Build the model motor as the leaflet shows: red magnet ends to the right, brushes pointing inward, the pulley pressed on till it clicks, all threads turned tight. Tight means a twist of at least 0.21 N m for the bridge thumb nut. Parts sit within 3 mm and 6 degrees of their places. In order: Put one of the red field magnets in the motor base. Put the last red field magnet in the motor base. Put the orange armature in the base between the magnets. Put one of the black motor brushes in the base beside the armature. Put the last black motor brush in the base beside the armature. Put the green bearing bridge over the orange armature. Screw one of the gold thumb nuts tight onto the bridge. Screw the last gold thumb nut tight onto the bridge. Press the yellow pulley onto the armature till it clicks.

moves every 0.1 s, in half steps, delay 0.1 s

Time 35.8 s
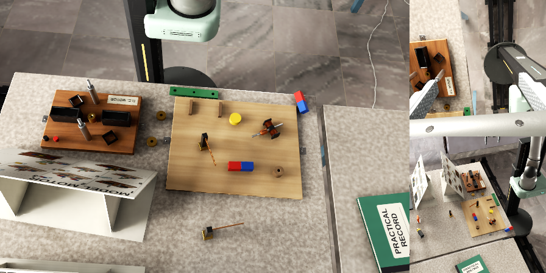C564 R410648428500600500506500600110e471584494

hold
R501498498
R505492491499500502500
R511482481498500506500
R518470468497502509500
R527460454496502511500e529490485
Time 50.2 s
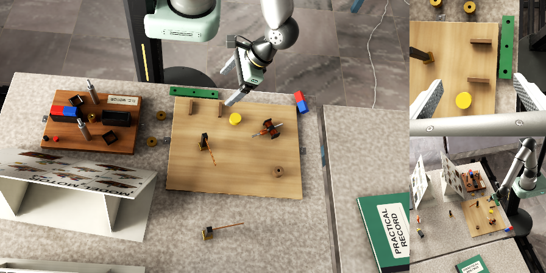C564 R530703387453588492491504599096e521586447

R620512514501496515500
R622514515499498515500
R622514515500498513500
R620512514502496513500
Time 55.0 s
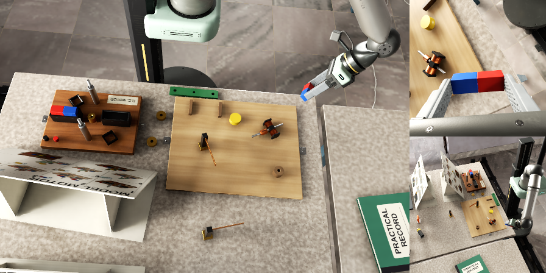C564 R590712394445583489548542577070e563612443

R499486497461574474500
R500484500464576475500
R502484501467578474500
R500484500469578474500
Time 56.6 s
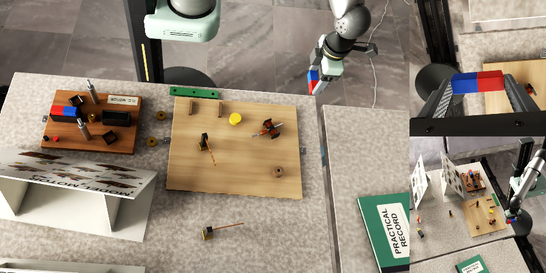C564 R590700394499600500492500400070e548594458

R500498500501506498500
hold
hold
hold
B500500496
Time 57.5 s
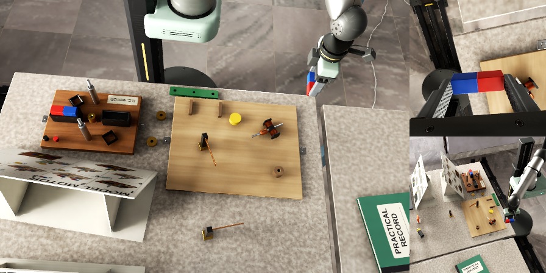C564 R588700391500600500483500401070e548593457

B505500462
B506501456
R500500500 B508501450
B509501445
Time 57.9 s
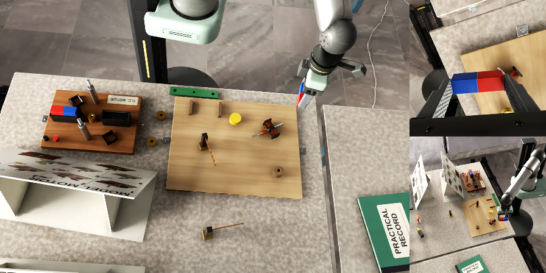C564 R579700381500600500472500404070e547593450

B509502440
B510502435
B511503431
B512504427
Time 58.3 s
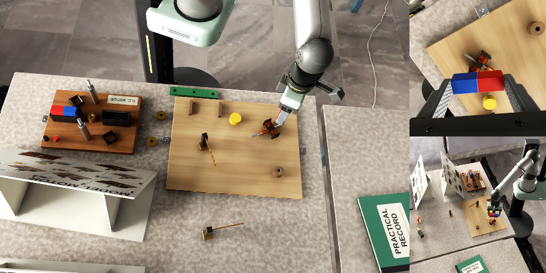C564 R563700367500600500455500411070e544593441

B512505424
B512506422
B512507420
B512508419
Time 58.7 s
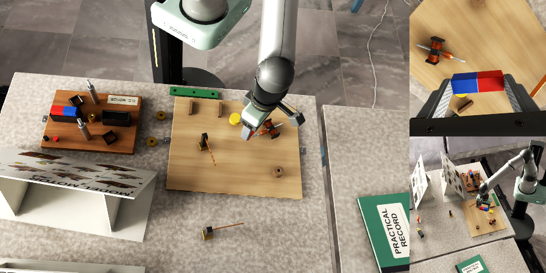C564 R541700355500600500435500424070e539593431

B512508418
B512509418
B511511419
B509511420
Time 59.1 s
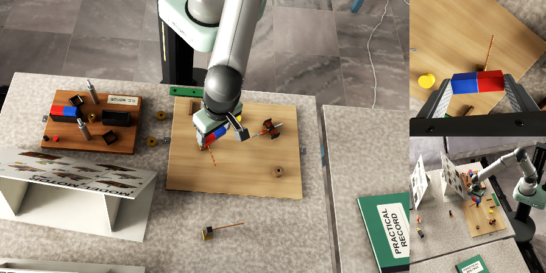C564 R514700349500600500418500443070e532593424

B509510421
B508510424
B506511428
B506511431
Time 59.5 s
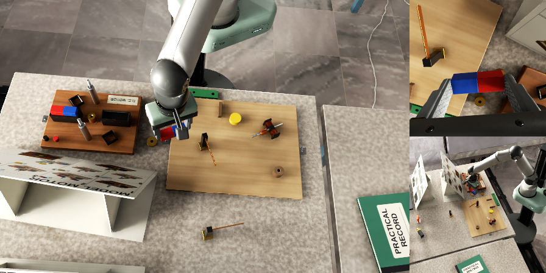C564 R488700352500600500407500464070e524593420

B505510434
B503509439
B503508445
B503507451
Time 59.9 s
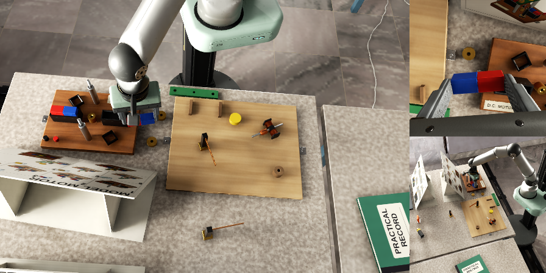C564 R468700361500600500401500484070e516593420

B502506456
B501505462
B501504469
B500504476
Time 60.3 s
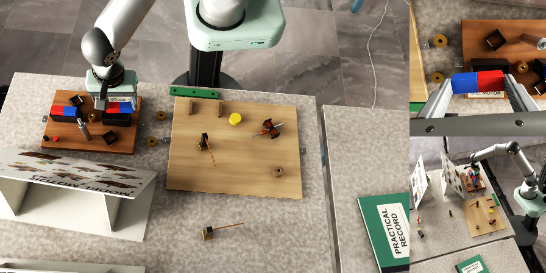C564 R454700369500600500400500498070e511593421

B500503482
B501501489
hold
hold
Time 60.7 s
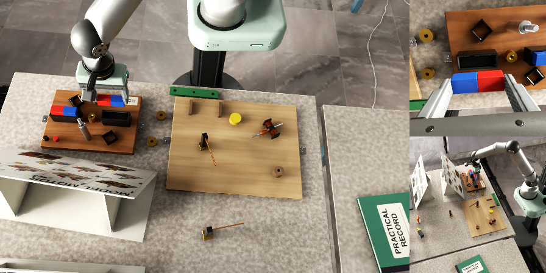C564 R449700373500600500400500504070e509593422

hold
hold
hold
R501522492503502499500
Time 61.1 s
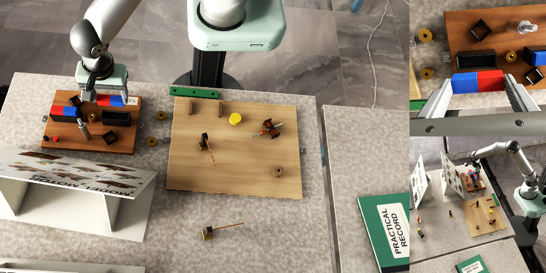C564 R449700373500600500400500504070e508593422

R503546486504504499500
R502554488
R501546496502500501500
R500526500
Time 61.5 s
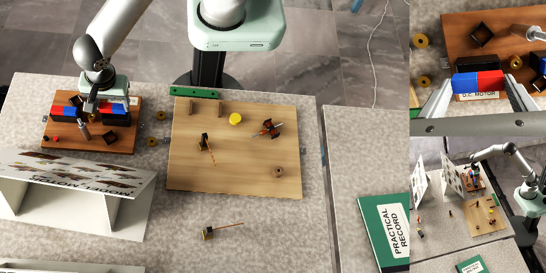C564 R450708371500600502400500505070e507597416

hold
hold
hold
R500500500
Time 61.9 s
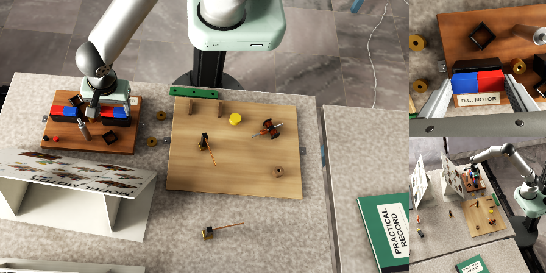C564 R450712371500600503400500505070e506599414

R500504500
R500508500503500499500
R500508500
R500508500
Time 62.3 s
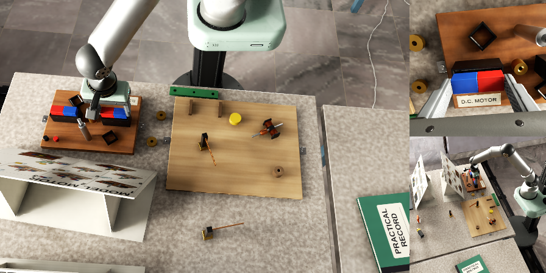C564 R450713371501600504400501505070e506600413

R500508500
R500508500
R500508500
R500508500
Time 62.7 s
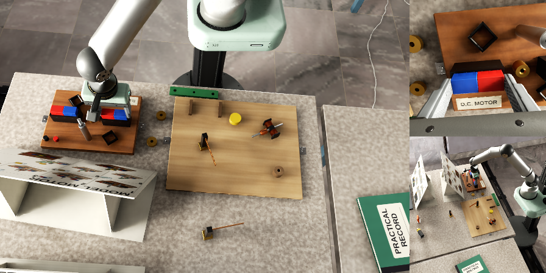C564 R450715371501600504400500505070e505601412

hold
hold
hold
R500500500500500500510
R500500500500500500509
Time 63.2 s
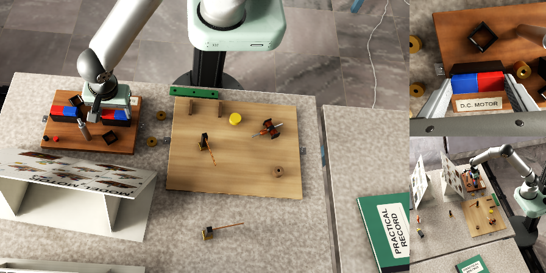C564 R450716371501600504400501505070e505601412

hold
R500500500
hold
hold
R500476500
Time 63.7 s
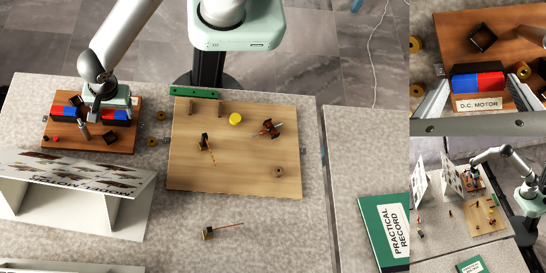C564 R450716371501600504400501505079e505601412

R503448499500500500503
R517422500501492498500
R537414498503478492500
R572438495504458482500
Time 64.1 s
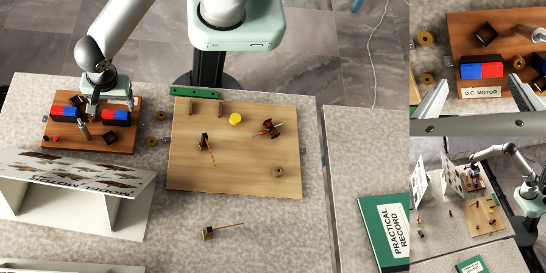C564 R452704371502600504400502501082e508597416

R604476492504442476500
R622498492502434471500
R623506492499432468500
R622508492497432467500
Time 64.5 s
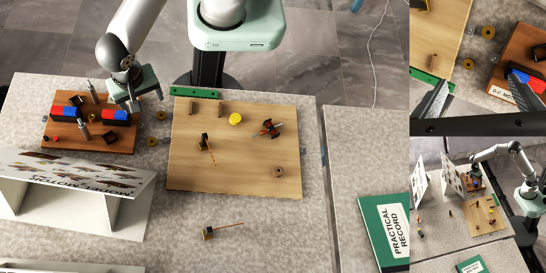C564 R475698369517598510412520458082e512592423

R624508490493434466500
R623508492489436464500
R622508492487436464500
R622508492483436462500
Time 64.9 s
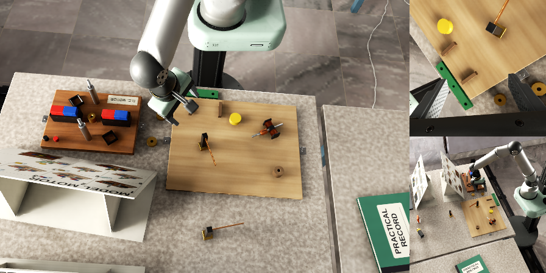C564 R502700368534592518451534420082e514592423

R622508490482438462500
R622506492478442460500e493512483
R623506492477444458500
R622506492472444459500
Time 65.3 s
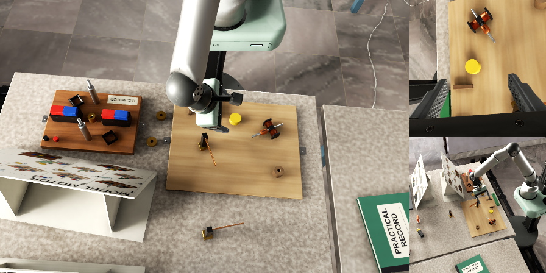C564 R530701366550583524503526404082e514593420

R616512490472448459500
R589534493478462467500
R557556494484478478500
R527560497491490488500
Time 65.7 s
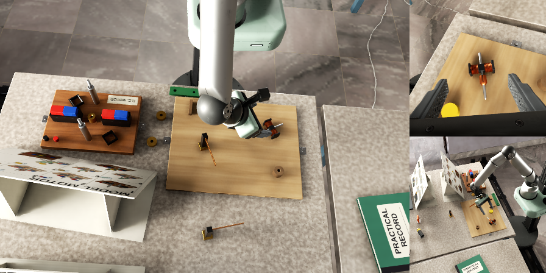C564 R552707364562573530540503409082e514599412

R506550500
R500528500
hold
hold
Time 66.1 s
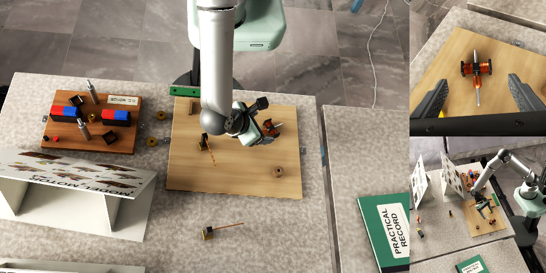C564 R554715364563571530543500410082e512605406

hold
R514520509
R529540519503500499500
R533544520
R530538517
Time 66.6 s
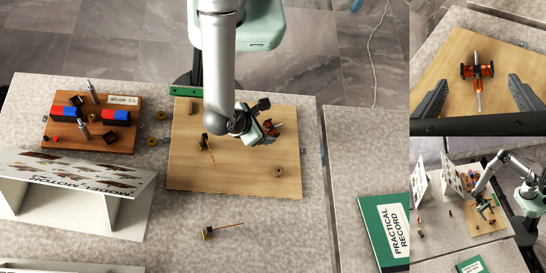C564 R557720366564571530543500410082e512607403

R529532514
R524526510
R513516506500502500500
hold
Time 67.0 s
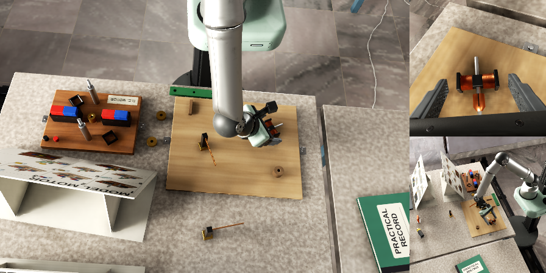C564 R563727369564571530543500410082e514610400

R500500500
hold
R500500500500500500460
R500500500500500500460
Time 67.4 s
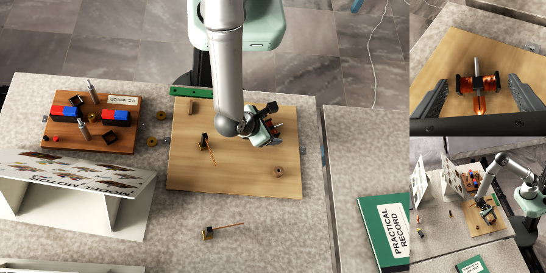C564 R564728370564571530542500409081e514610400

R500500500500500500460
R500500500500500500490
R500500500500500500490
R500500500500500500490
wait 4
R500474500
R492448499499500504500
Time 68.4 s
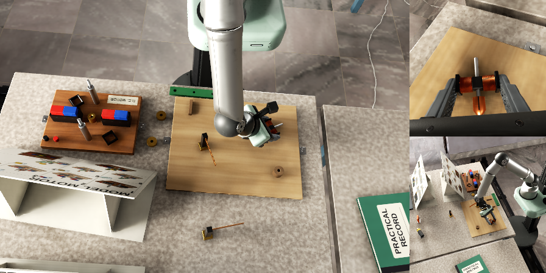C564 R564727370564571530542501409055e514610400

R460438501499502515500
R423442503501504528500
R393458503499504538500
R378476504498506544500
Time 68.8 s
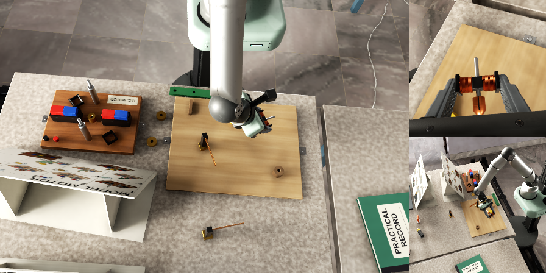C564 R552714370553580528539506408055e516600410

R370486503499508546500
R367486505497508545500
R368484503496508547500
R367484505494508547500
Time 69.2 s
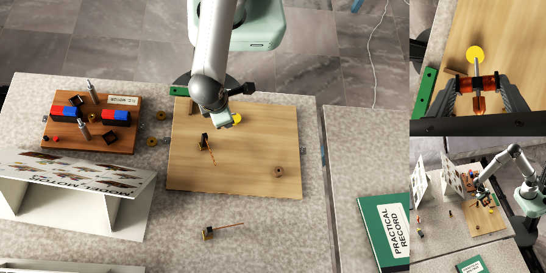C564 R523711371525594523530515406055e519593420

R368484503492508546500
R365482504492510546500
R366480502492510546500
R366480502490508547500
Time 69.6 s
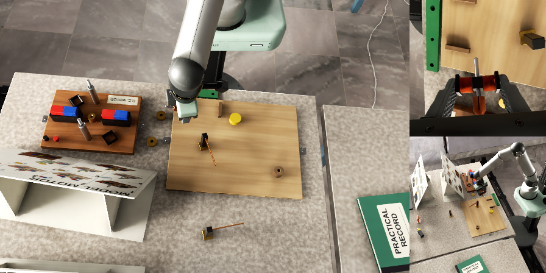C564 R494707371493598518517518403055e521590425

R368478503490508547500
R368478503488510547500e503502497
R368478503488510547500
R367476505486508546500
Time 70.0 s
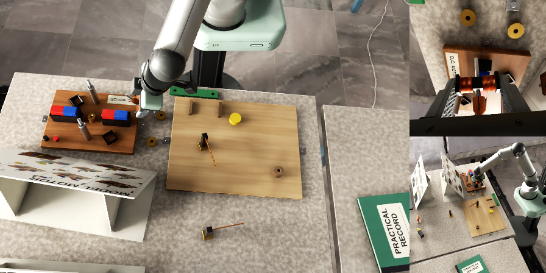C564 R465702372461592511504514401055e522589425

R368476501484506545500
R374486503485506543500
R404518503490504535500
R438548502494502523500
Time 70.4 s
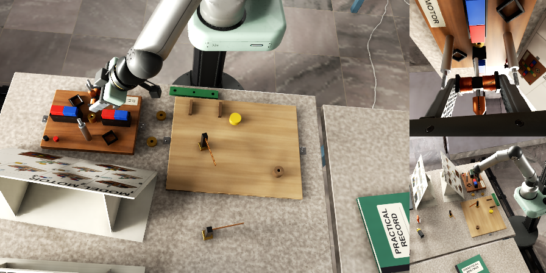C564 R437699373435576505496503400055e524593418

R468558500495500513500
R490552499
R500530500
R500510500
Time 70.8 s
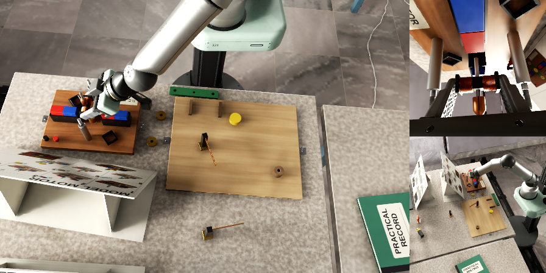C564 R431710373429571503495500400055e529605404

hold
hold
hold
R502504501
R503510499
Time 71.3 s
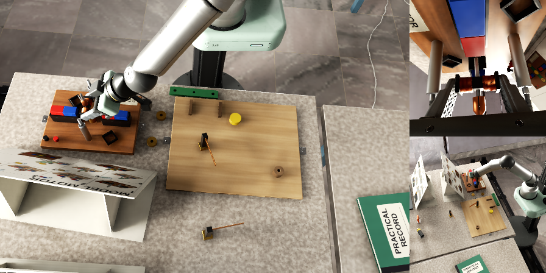C564 R431710373429571503495500400055e529606403

R501510498
R500510500
R500510500
R500510500
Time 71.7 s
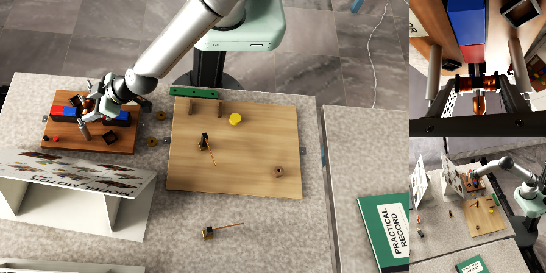C564 R431712373429571503495500400055e530608401

R500510500
R500510500
R500510500
R500510500
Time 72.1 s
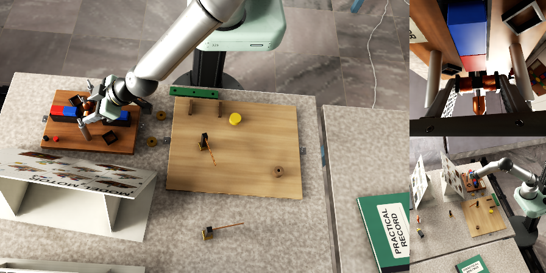C564 R431715372429571503495500400055e530610399

R500510500
R500508500
R500508500
R500510500
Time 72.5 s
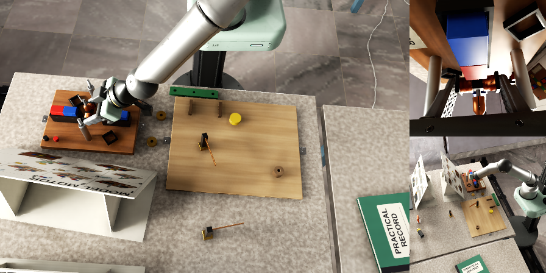C564 R431717372429571503495500400055e531612397

R500508500
hold
hold
R500500500
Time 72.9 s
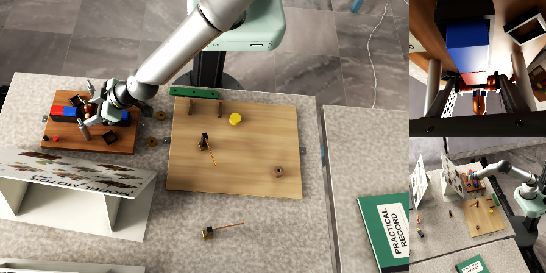C564 R431718372429570503495500400055e532613396

hold
hold
hold
R500500500500500500510
hold
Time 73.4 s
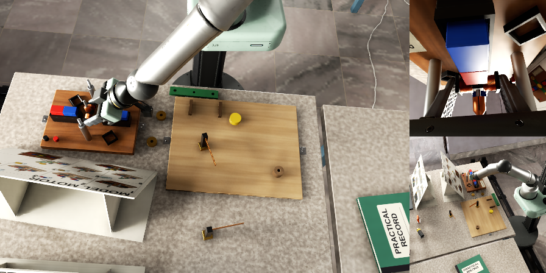C564 R431718372429571503495500400055e531613397

hold
hold
hold
hold
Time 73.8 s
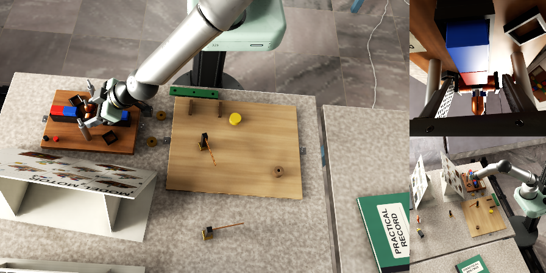C564 R431718372429571503495500400065e531613397

hold
R500496500
R500478500
R500452500
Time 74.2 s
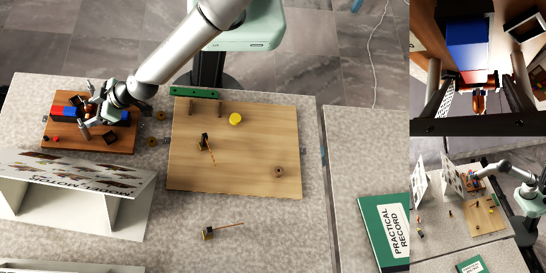C564 R431717372429571503495500400065e531613397

R500420500
R503396499501500498474
R515390486502500494500
R532400469501500492500
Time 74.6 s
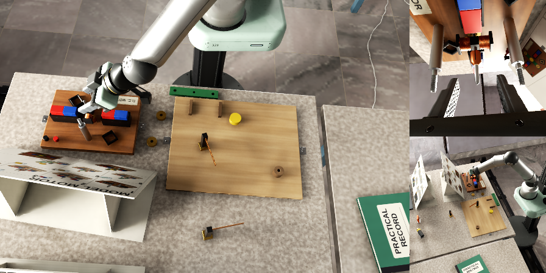C564 R432698372430571503495500400040e528600409

R556432443503496486500
R575466424503494478500
R585488415504494476500
R589498415504494476500
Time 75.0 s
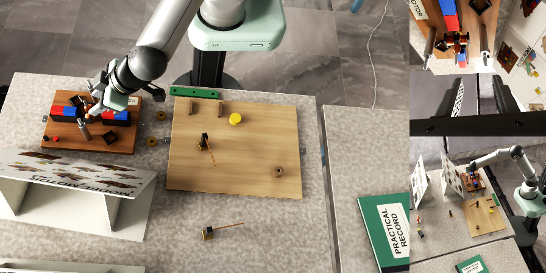C564 R446685359440580503499502400039e525592421

R592502413502494475500
R590500413502494475500
R587500414502492475500
R590500413500492475500
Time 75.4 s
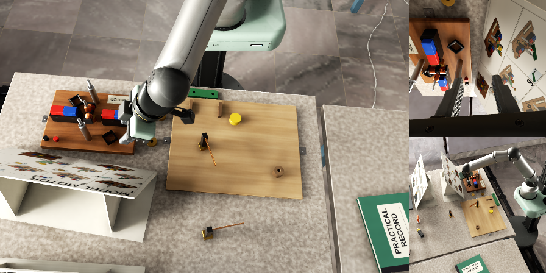C564 R466685339455589502504505400039e525595415

R590500413500492477500
R589500415500492477500
R589500415500492475500
R587498414500492475500
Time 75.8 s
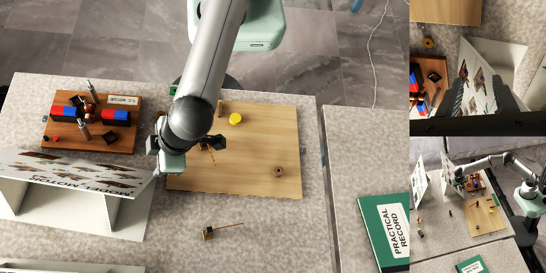C564 R486685320472596501511504401039e525603406

R590498413500492477500
R589500415498492476500
R586510418498492476500
R575526424499494478500
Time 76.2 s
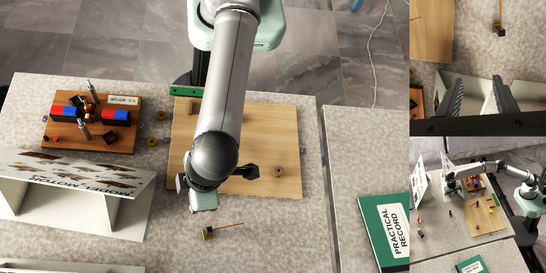C564 R506684301491600500518501402039e524617393

R552554448498496487500
R527572471498498493500
R510566489
R504554495
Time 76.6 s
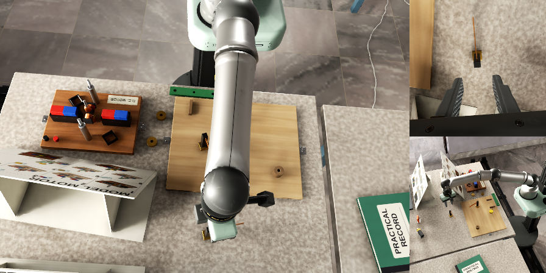C564 R516696292500600499521499402039e523635383

R500528500
hold
hold
hold
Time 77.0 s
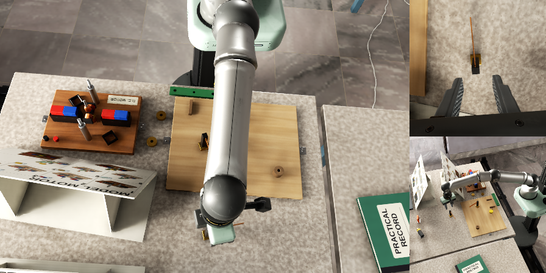C564 R516702291500600499521499402039e524637382

R499518502
R497538503502500501500
R497546503
R497546501
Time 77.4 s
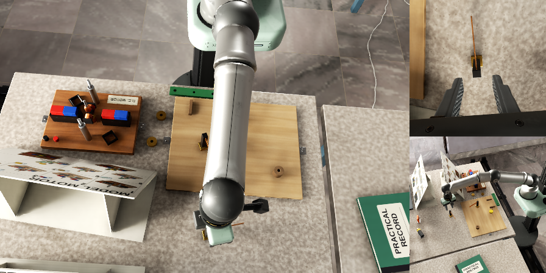C564 R516707292500600500521500402039e524637382

R499542502
R499538502
R500532500500498500500
R500528500
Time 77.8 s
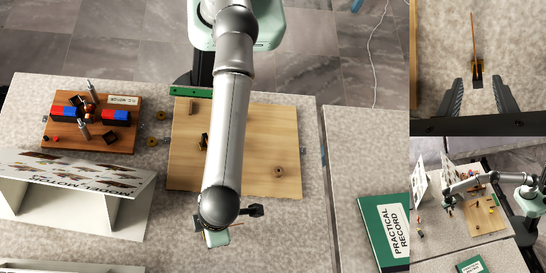C564 R516716292500600500521500402039e524639381

R500518500
hold
hold
hold
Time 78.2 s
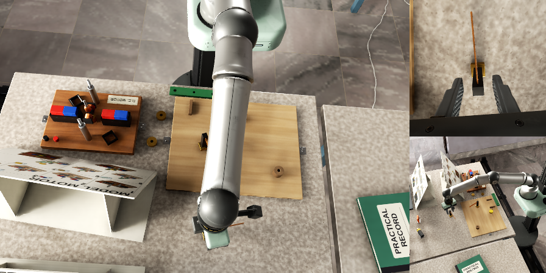C564 R516719292500600500521500402039e524641380

R500500500500500500461
hold
hold
hold
